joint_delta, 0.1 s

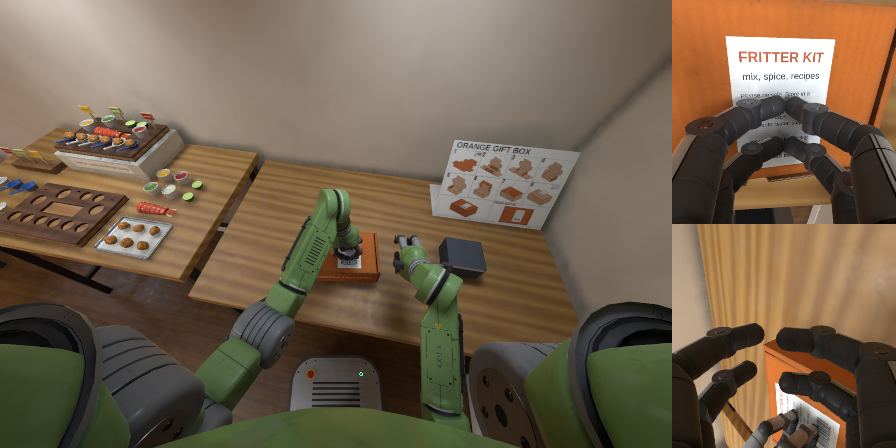R joints 1 -40 28 132 154 89 -26, 433 -203 1003, 71 -1 -71, -71 2 -71, 8, tips 18 -21 139, 18 3 130, -18 3 130, -18 -31 146. L joints -27 -13 65 59 142 131 -108, 458 -45 954, 3 -21 -98, -2 -98 20, 0, tips 18 8 146, 18 -7 146, -18 -7 145, -18 8 146. Torso joints 775. Base. Head 0 54. Camera 104 0 1612, 58 0 -81, 0 -100 0

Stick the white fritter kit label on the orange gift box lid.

R499499500501499500500499t500500500i500500500m500500500r500500500 L494478520514488518496500t500499499i500500500m500501500r500499499 B500500500
